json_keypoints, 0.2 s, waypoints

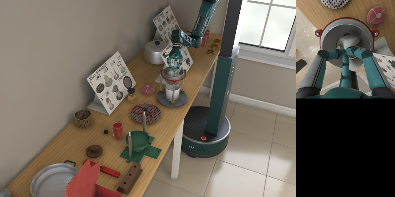R 142 460 1055, 1 12 -99, 44 -89 -10, 2, tips 0 -8 149, 7 4 149, -9 5 149. Base. Camera -516 2085 2144, 37 -70 -61, -88 -47 0
{"arm": {"points": [140.6, 445.8, 1174.1, 137.6, 469.7, 1056.1, 147.2, 450.4, 1053.9], "thumb": [0.0, -8.3, 149.2], "index": [7.4, 4.3, 148.8], "middle": [-9.1, 5.3, 149.2]}, "base": [0.0, 0.0, 0.000]}

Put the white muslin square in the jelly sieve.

{"arm": {"points": [141.0, 449.3, 1152.4, 137.1, 470.4, 1033.7, 147.7, 449.1, 1032.0], "thumb": [0.0, 5.3, 141.0], "index": [-11.5, -6.7, 135.4], "middle": [10.8, -6.7, 135.1]}}
